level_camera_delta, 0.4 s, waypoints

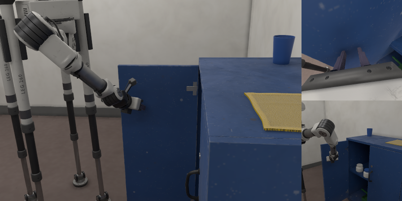R -67 478 1207, 40 51 76, 88 1 -47, 36. Camera 1171, -1 35 94, 100 3 0

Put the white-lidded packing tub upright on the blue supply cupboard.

R504506527499499500500
